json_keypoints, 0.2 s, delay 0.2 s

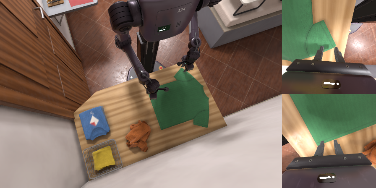R 341 -126 86, 4 8 -100, 95 -30 1, 32. L 209 192 53, 0 0 -100, -100 2 0, 36. Base. Camera 579 -315 1159, -24 10 -96, 33 94 1
{"right": {"points": [336.6, -135.3, 205.0, 316.5, -117.7, 85.2, 365.8, -133.4, 85.8]}, "left": {"points": [209.3, 192.2, 173.2, 181.4, 192.8, 53.2, 237.4, 191.5, 53.2]}, "base": [0.0, 0.0, 0.000]}

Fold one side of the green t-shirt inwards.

{"right": {"points": [297.5, -127.2, 162.4, 271.8, -123.8, 42.4, 323.5, -127.5, 42.4]}, "left": {"points": [209.1, 192.1, 156.0, 181.4, 192.7, 35.9, 237.4, 191.4, 36.0]}}
